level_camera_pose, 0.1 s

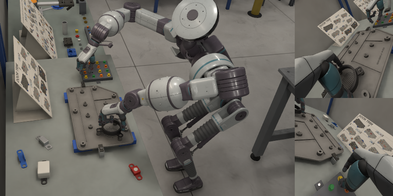R -236 1285 1740, 0 100 0, -72 0 -69, 14, tips 21 34 153, 23 81 154, 8 55 93. L -52 1261 1284, 1 100 -1, 97 -1 -24, 64, tips 22 0 153, 21 -113 154, 9 -55 79. Base. Camera 1348, 6 64 77, 100 -10 0
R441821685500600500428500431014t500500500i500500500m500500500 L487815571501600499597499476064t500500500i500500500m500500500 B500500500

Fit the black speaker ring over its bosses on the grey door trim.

L487816571501600499597499476049t500487501i501514501
